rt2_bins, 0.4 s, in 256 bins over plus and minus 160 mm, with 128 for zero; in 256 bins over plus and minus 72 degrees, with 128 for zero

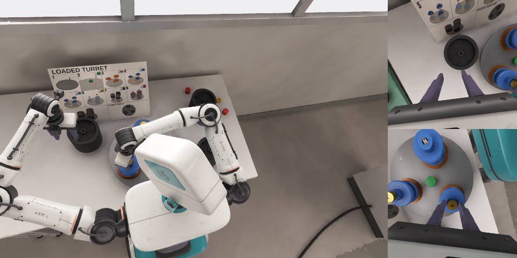R 297 125 151, 0 0 -100, -85 53 0, 42. L 438 346 203, 1 0 -100, -20 -98 -1, 57. Base. Camera -26 146 1196, 35 -30 -89, -28 -94 20

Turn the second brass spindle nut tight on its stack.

0 128 128 128 128 128 210 172 128 128 128 128 128 128 141 128 128 128
